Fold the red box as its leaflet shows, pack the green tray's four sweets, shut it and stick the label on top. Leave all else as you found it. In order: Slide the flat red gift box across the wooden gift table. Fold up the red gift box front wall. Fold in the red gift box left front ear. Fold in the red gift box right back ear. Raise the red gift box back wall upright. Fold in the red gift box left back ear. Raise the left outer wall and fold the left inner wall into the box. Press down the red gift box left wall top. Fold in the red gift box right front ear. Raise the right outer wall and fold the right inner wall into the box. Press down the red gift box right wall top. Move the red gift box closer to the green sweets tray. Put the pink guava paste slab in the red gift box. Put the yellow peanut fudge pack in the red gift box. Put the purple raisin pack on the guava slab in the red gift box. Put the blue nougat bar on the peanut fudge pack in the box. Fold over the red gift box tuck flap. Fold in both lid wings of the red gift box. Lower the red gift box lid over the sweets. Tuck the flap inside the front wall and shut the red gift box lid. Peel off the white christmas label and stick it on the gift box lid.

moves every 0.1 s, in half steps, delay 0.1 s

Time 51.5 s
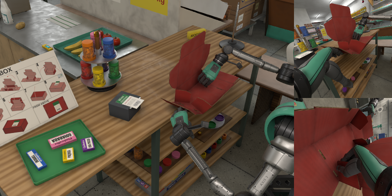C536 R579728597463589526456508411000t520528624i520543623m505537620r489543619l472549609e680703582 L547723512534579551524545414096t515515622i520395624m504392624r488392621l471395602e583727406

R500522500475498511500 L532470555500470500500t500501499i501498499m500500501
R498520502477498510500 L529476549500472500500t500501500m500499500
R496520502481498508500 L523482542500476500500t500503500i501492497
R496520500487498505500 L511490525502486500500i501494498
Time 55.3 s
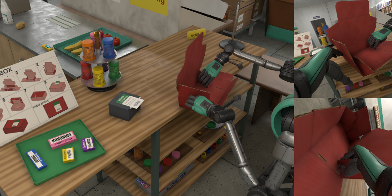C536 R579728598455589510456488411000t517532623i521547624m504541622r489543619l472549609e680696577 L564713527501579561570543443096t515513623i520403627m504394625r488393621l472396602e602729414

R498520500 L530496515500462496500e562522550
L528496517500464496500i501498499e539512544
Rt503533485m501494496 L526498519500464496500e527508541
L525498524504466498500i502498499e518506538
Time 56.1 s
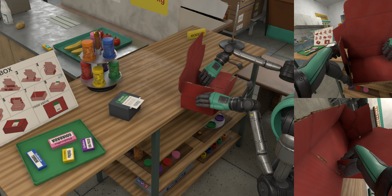C536 R579728597455589510457488411000t517533623i521547624m505542623r489543619l472549609e680696577 L573712535473576560589544484092t513510623i521406626m504399625r488399622l472399604e618735431

L475504529503500510500i501503499m500505500r500505500l500508504e446494504
L471502529501504510500t504501500i501501500m500505500r500505500l500506503e446492506
L477502529499504508500t506504500m500501500r500507500l500508502e456492507
L487504528491508509500t507497503i500502501m500501500e465492512
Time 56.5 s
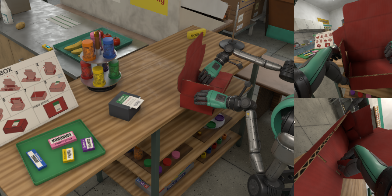C536 R579728598455589510456488411000t517532623i521547624m505542622r489543619l472549609e680696577 L569711538469573561585550484081t507507623i521412625m504409625r488409622l472408608e609734432

L497508526481512510500t508491503i500503500e470492517
L501508524475512511500
L501508524473512513500
L501508524471510511500i501503500
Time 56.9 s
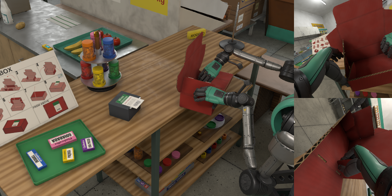C536 R579728598455589510456488411000t517532623i521547624m505542622r489543619l472549609e680696577 L568710541468579552580552470084t507509623i519412625m504409625r488414622l473416611e602732436

L502508522469506507500t508491503
L502510522470506505500
L504512522472510503500t507491503i502505501m500502500r500502500l499498499e469482533
L504514520476520501500e463482514
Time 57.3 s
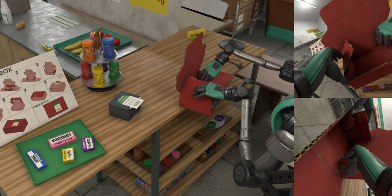C536 R579728598455589510456488411000t517532623i521547624m505542622r489543619l472549609e680696577 L569711543465587536575549455082t508507623i519412625m504409625r488414622l473416611e598730443

L504514518482530498500e469486495
L506514515488534497500
L505514512490536499500
L507518511492536499500
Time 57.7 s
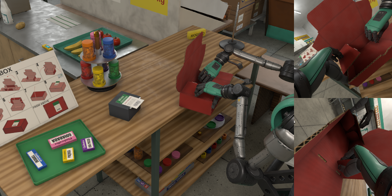C536 R579728598455589510456488411000t517532623i521547624m505542622r489543619l472549609e680696577 L570712545471590532564543436082t511507624i518410625m504411625r488416622l473418611e591727444

L507520511492532499500
L507520511494520497500
hold
hold
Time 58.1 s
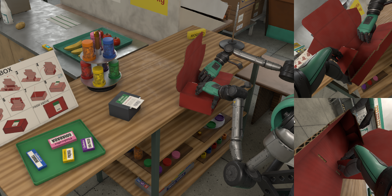C536 R579728598455589510456488411000t517532623i521547624m505542622r489543619l472549609e680696577 L571712545475590535552543426083t513507624i517408625m503409625r488416622l473418611e587725439

L501520508494506497500
L501520508
hold
L501518508i502508500l499495498
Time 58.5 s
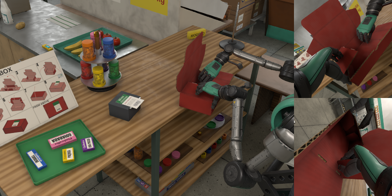C536 R579728598455589510456488411000t517532623i521547624m505542622r489543619l472549609e680696577 L571712545476590535551543426083t513507624i518408625m503409625r488416622l473418611e587725439

L501516506t502496500i502502500m501498500r500494500l499491497
L500512502t502504498i502491499m501488499r500484499l499482493
L500506500t502511496i502484498m501484499r500479498l499476489
L500500498i503484497m501483498r500482497l499480490
Rt504533485m501493496 L503494492498504496500i502487496m500490498r500488498
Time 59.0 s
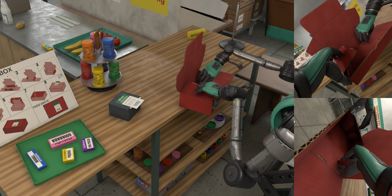C536 R579728598455589510456488411000t517532623i521547624m505542622r489543619l472549609e680696577 L572712545477591534551542425096t514510623i519399624m504398624r488401621l473403606e587725439

L511496487502508496500i502492497r500493499l499494496
L512500485504508498500i502495498l500498499
L512504483502506498500
L513506489500498496500i501501500
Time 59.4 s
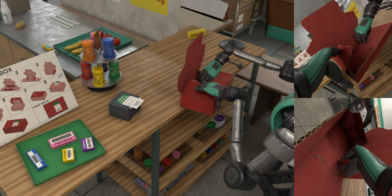C536 R579728598455589510456488411000t517532623i521547624m504542623r489543619l472549609e680696577 L574711542480591536549542423096t515517621i521384620m504388622r488388619l472391599e587725436

L512506495497490494500i501503501
L512506501498486496500i500505502
L511504505498480496500i500505502m500501500
L509504511500474496500i500506503
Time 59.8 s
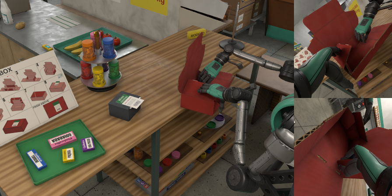C536 R579728598455589510457488411000t517532623i521547624m504542623r489543619l472549609e680696577 L577712540480591535554541426096t515518620i522383619m504387622r488388619l472391599e590727436

L506504515500470498500i500507503
L502506518500468500500i500507503e517504546
L498506520500468500500t500497501i499507503m500502501r500502501l500505503e505496546
L494506517500476500500t500492503i499510504m500507503r500508503l500509506e500494534
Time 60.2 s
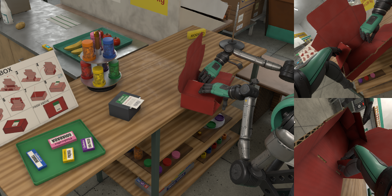C536 R579728598455589510457488411000t517532623i521547624m504542623r489543619l472549609e680696577 L579712543474591532569541440096t515518620i522387620m504388622r488388619l472391599e594728444

L491506513500486500500t500489504i499512504m500511503r500512503l500510506e500494520
L487510511498494500500t500491503i499511503m500511502r500511501l500507504
L483510510500500502500t500494502r500505500l500502501
Ri498482491m501492495 L481506510502502504500t500506498i499507501m500506500r500504500l500502501
